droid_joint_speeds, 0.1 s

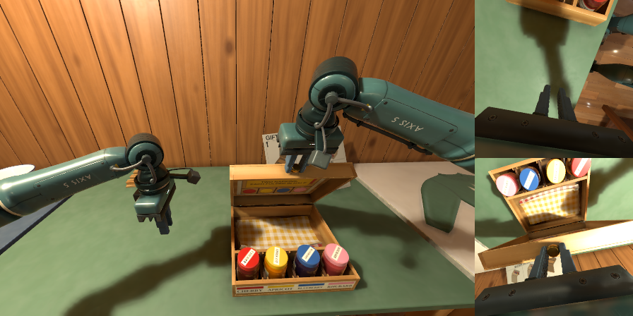R joints 100 41 -72 110 -97 102 66, 475 -157 304, 40 0 -92, -1 100 -1, 22. L joints 84 42 -76 108 -91 101 -25, 435 165 163, 0 0 -100, -100 0 0, 15. Torso joints 361. Base. Camera 120 -4 518, 88 -3 -46, -4 -100 0

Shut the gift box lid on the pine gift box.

[-0.18, 0.26, -0.09, 0.67, 0.29, -0.07, 0.49, 0.83, 0.00, 0.00, 0.00, 0.00, 0.00, 0.00, 0.00, 0.86, 0.000, 0.000, 0.000, 0.00]
